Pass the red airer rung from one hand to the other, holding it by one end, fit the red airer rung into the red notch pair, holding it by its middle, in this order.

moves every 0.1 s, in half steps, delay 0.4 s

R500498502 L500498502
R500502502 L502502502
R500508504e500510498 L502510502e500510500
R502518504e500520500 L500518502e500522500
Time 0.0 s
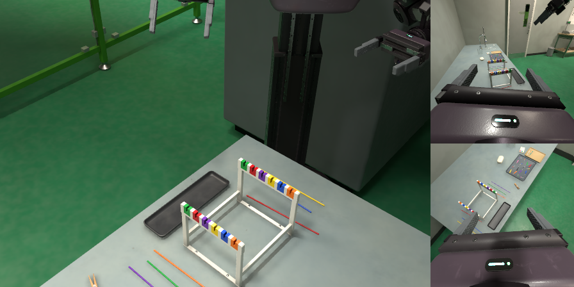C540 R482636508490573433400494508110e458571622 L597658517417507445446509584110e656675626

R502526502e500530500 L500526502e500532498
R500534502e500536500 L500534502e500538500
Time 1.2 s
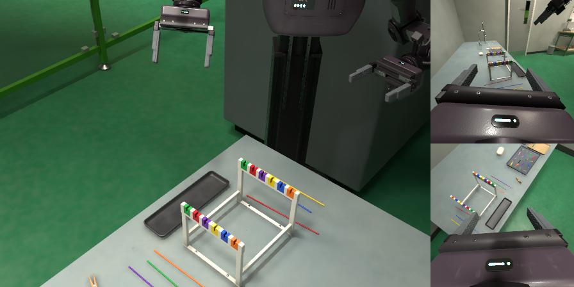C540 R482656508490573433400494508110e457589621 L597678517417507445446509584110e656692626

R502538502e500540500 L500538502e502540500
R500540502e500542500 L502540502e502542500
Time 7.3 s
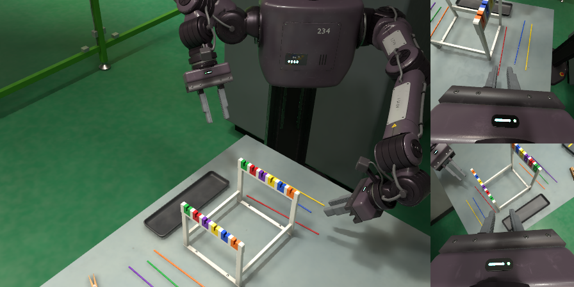C540 R504689499525578442405508470032e455631609 L569725459439570537555503583020e619666519

L499514508e500510500
Le498508500
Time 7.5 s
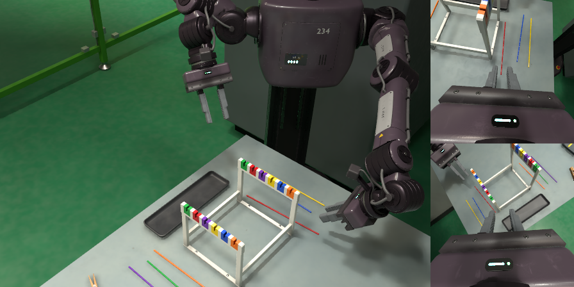C540 R504689499525578442405508470032e455631609 L567729457446573541561500579020e613672520

hold
hold
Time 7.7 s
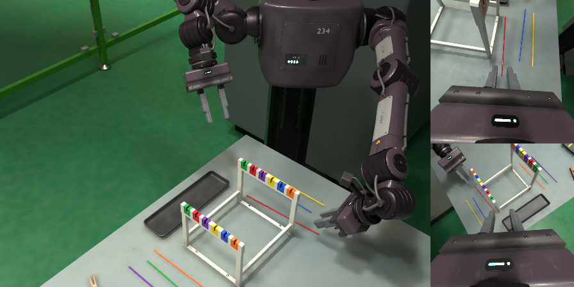C540 R504689499525578442405508470032e455631609 L565734458446573542562500579020e614674519

hold
hold
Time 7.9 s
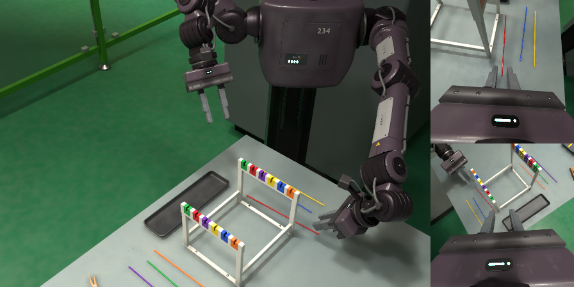C540 R504688499525578442405508470032e455630609 L565736458446573542561500579020e614674519

R502498504 L503498508
R504496503 L505496509
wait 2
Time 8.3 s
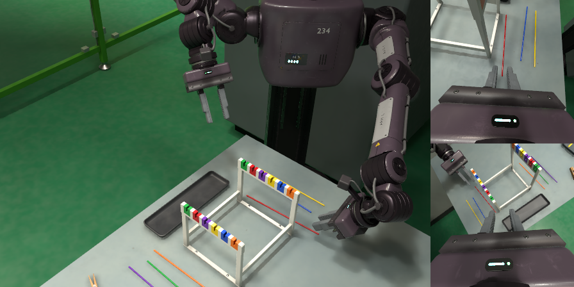C540 R504689499525578442405508470032e455630609 L564736458446573542561500579020e614674519

hold
L497512508e504506500
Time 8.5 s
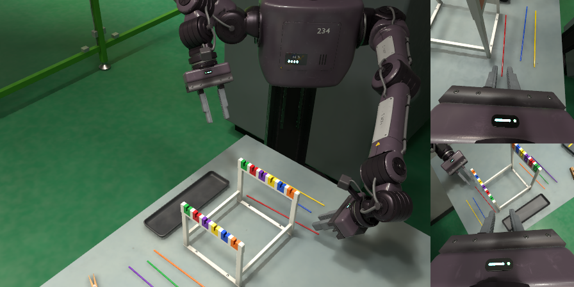C540 R504689499525578442405508470032e455631609 L565736459446573542561500579020e615673519

L494524513e508508499
R502498504 L492532515502500500500e502518500
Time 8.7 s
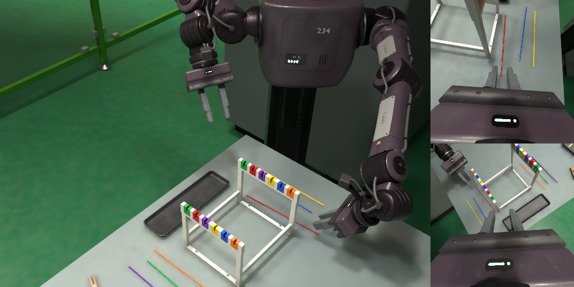C540 R505688499525578442405508470032e455630609 L565736459446573542561500579020e615672519

L492536513e492528501
L495528511
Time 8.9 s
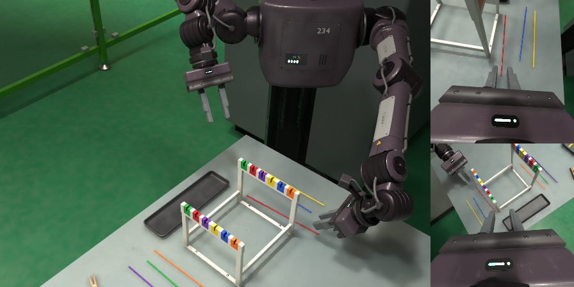C540 R504688499525578442405508470032e455630609 L565736459446573542561500579020e615672519

L499514508
L501504506
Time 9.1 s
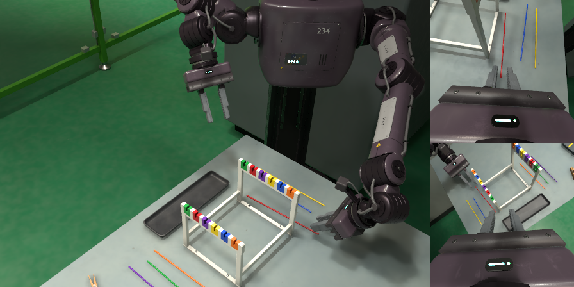C540 R504688499525578442405508470032e455630609 L564740460446573542561500579020e617673519

hold
hold
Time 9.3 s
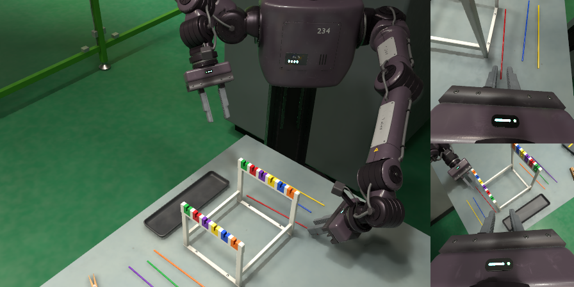C540 R505688499525578442405508470032e455630609 L562744461446573543561499579020e616675519

hold
L503500506500500500480
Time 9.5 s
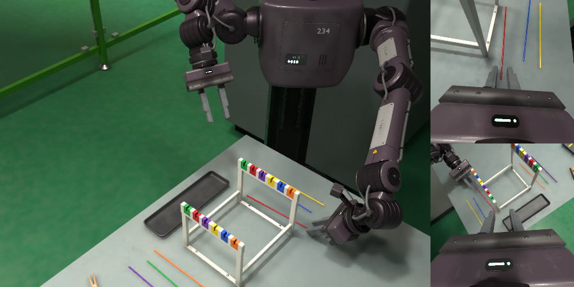C540 R504688499525578442405508470032e455630609 L562745461446573542561500579020e616676519

hold
hold
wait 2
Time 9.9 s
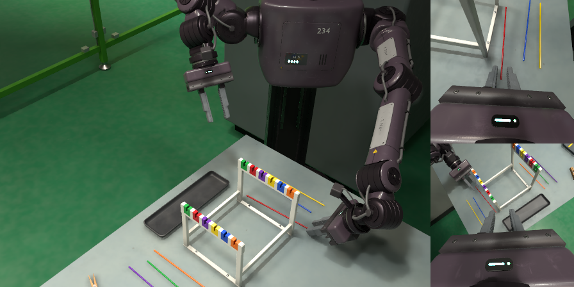C540 R505688499525578442405508470032e455630609 L562745461446573542561500579020e616676519

hold
R508496499500496498500 L503490506
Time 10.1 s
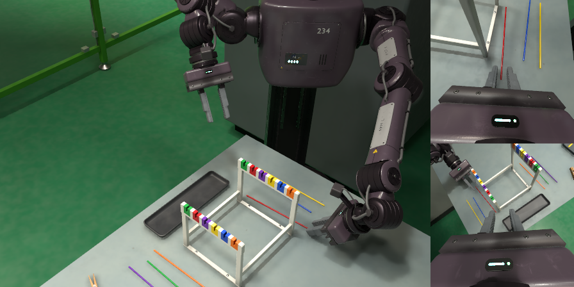C540 R504688499525578442405508470032e455630609 L562745461446573542561500579020e616676519

R519494494502490496500 L502470504
R535492490503484496500 L500440504496502500500
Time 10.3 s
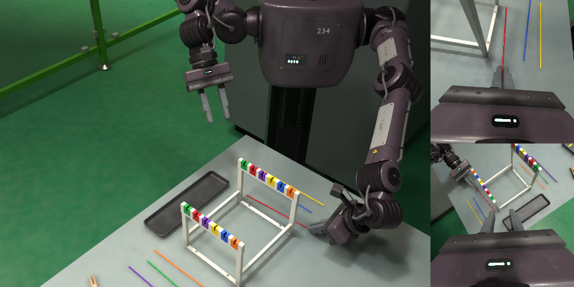C540 R504688499525578442405508470032e455630609 L562745461446573542561500579003e616676519

R548488484505478493500 L497416510493504505500
R556486483507472491500 L494406515487506510500
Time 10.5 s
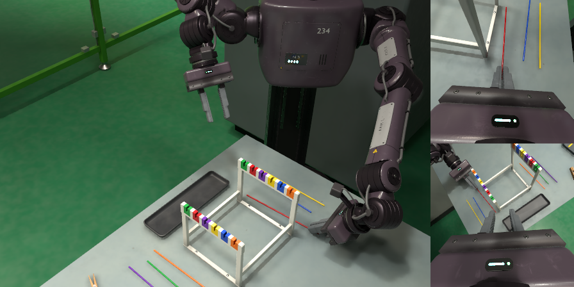C540 R505688499525578442405508470032e455630609 L562745462446573542561500579003e616675519

R560486481505470489500 L487406522479508513500
R558486481505472489500 L481406526476510515500
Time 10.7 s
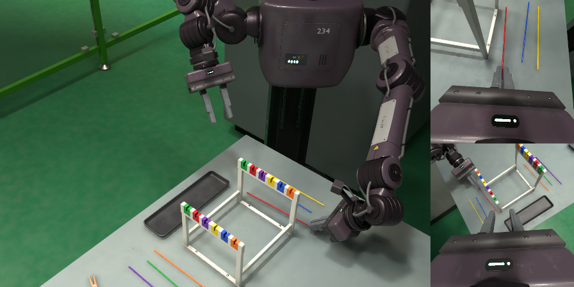C540 R507688498529578444407510465032e455630608 L562741461446573542561500579003e617673519

R558486483507472489500 L481406528474510515500
R552486484505474491500 L481408526474510517500
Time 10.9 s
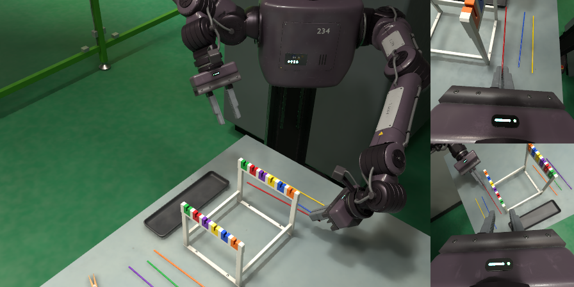C540 R513686495536578449411514457032e456629603 L561731462445573540562504578003e621665519

R544488485503478492500 L481406526474512517500
R533490490503482494500 L483414524476512515500e532472518
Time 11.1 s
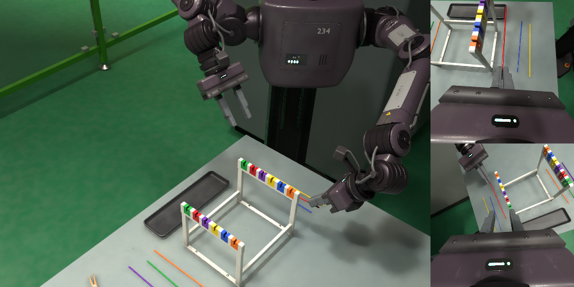C540 R519685493545578456417518448032e457627598 L559721465443574535565514575003e627656520

R522494495502488496500 L485426522479508513500e524484513
R512496499 L488446518485506510500e517488510
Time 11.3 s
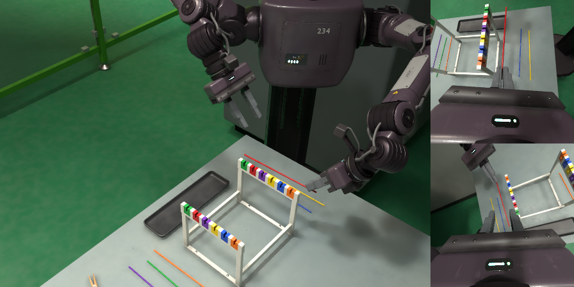C540 R525684491552577463424523440032e458626592 L557711468440574530566526570003e634649523

L493464511491504507500
R502498502500500500500 L497480506495502505500
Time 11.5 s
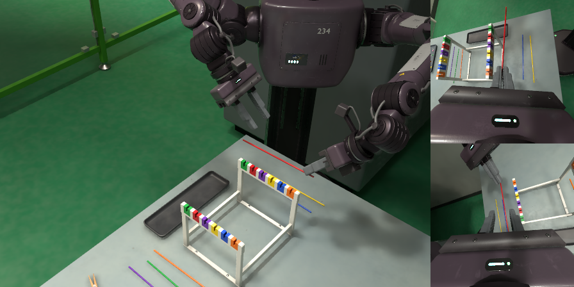C540 R530683489557576469429526434032e460625587 L555700470436573525567537564003e640644526

hold
hold
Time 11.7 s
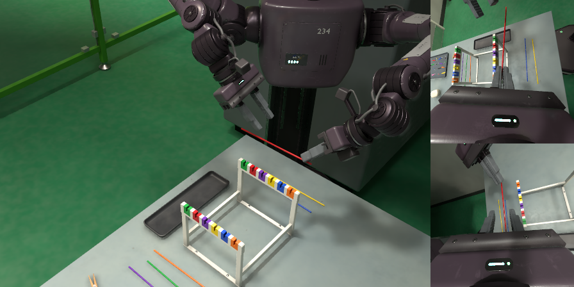C540 R531682489559576471432527432032e461624584 L553695472434572523567543560003e644642528

L502500504
hold
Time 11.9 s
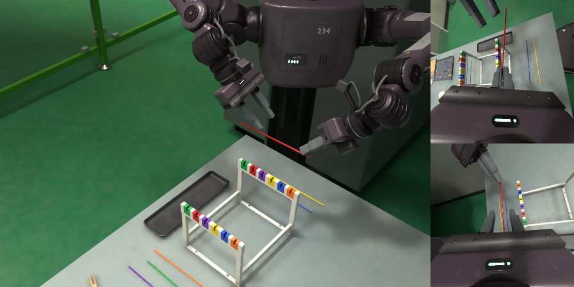C540 R532682488559575471432527432032e461624584 L552690473432571521567547557003e645641529

R506508503
R514524500
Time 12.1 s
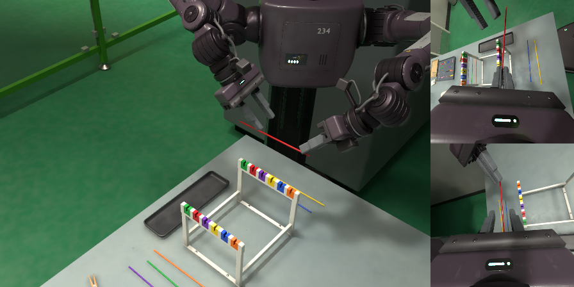C540 R532682488559575471432527432032e461624584 L552690473432571520567548557003e646640529

R524540499
R530552498
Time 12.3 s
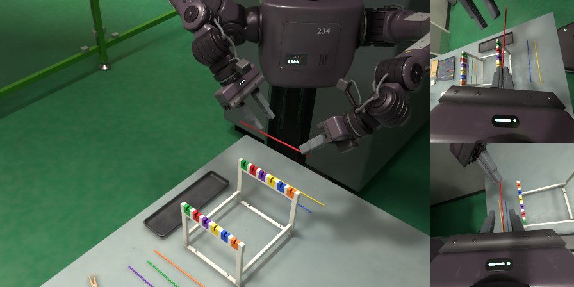C540 R532682488559575471432527432032e461624584 L552690473432571520567548557003e646640529

R526546499500500498500
R516526500
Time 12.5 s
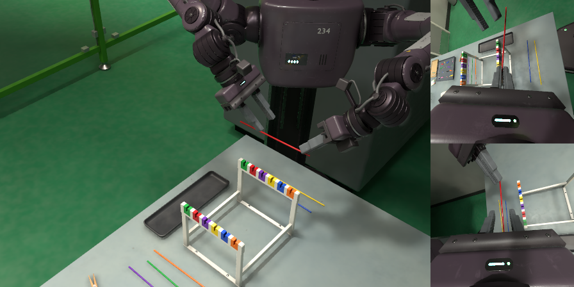C540 R533684488559575471432527432032e461624584 L552690473432571520567548557003e646640529

R508510503
hold
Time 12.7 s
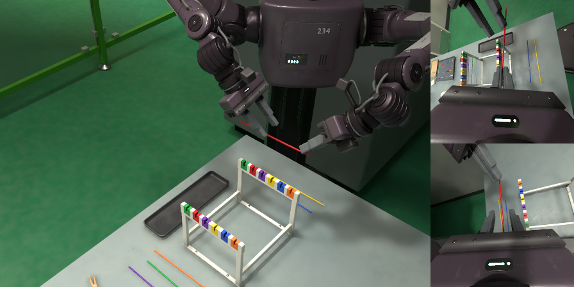C540 R535689488559576471432527432032e461625581 L552690473432571520567548557003e646640529

hold
hold
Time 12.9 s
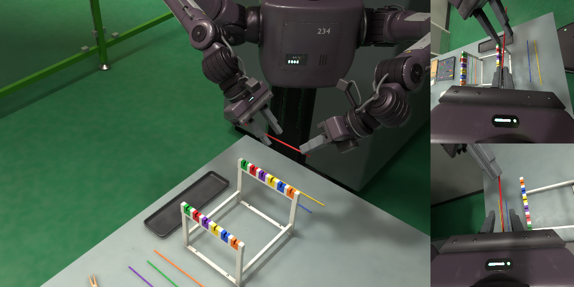C540 R537693487559575471432528432032e462625578 L552690473432571520567548557003e646640529

R500500502500500500468
hold
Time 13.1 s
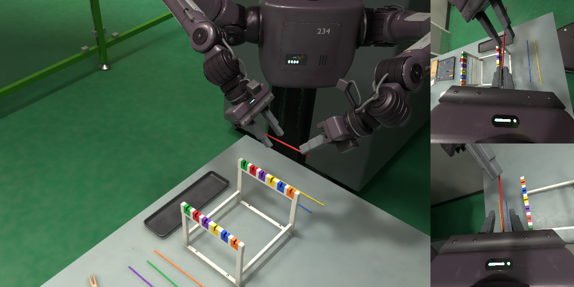C540 R538695487560575471432528432032e462626577 L552690473432571520567548557003e646640529

R502498502
hold
hold
